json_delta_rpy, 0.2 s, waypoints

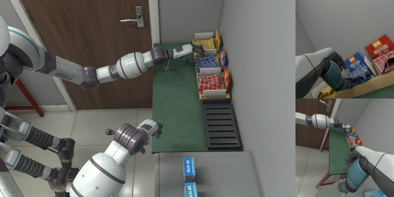R 692 -138 189, 1 0 -100, 50 86 0, 71, tips 21 13 153, 29 104 155, 5 103 154. L 966 488 79, 73 18 -66, -65 -15 -75, 42, tips 22 -25 154, 30 -87 155, 6 -88 155. Base. Camera 781 -649 1125, -8 62 -78, 100 3 -8

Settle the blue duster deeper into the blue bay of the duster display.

{"right": {"position": {"x": -0.1, "y": 0.0, "z": 0.0}, "grip": 0.60, "thumb": {"thumb_x": 0.1, "thumb_y": 0.1, "thumb_z": 0.0}, "index": {"index_x": 0.0, "index_y": 0.1, "index_z": 0.0}, "middle": {"middle_x": 0.0, "middle_y": 0.1, "middle_z": 0.0}}, "left": {"position": {"x": -2.2, "y": -0.5, "z": -2.3}, "grip": 0.27, "thumb": {"thumb_x": 0.0, "thumb_y": -6.0, "thumb_z": 0.0}, "index": {"index_x": 0.0, "index_y": 6.0, "index_z": 0.0}, "middle": {"middle_x": 0.0, "middle_y": 6.0, "middle_z": 0.0}}}
